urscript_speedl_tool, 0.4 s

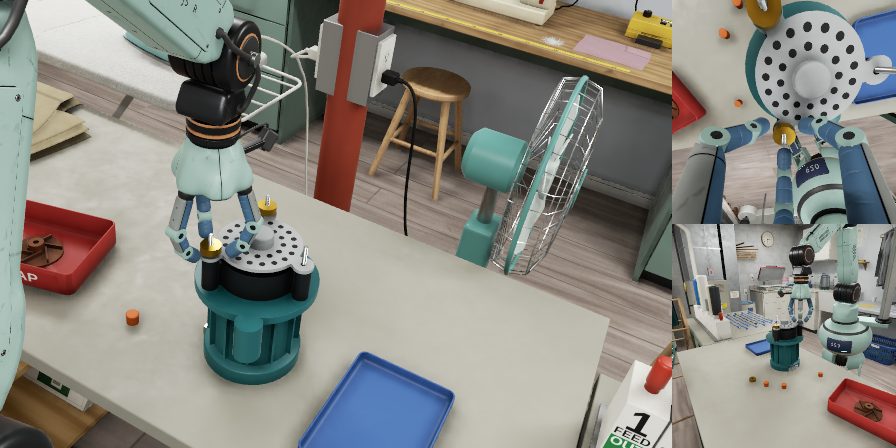R -88 519 664, 0 100 1, 35 1 -94, 38, tips 0 -27 147, 23 14 147, -23 14 147. Base. Camera 733, 8 58 81, 99 -13 0

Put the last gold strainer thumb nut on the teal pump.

speedl(in_tool([0.018, -0.018, -0.075, 0.00, 0.00, -0.57]), a=5)
rq_move(187)
set_thumb([0.000, 0.000, 0.000])
set_index([0.000, 0.000, 0.000])
set_middle([0.000, 0.000, 0.000])
set_base([0.000, 0.000, 0.000])
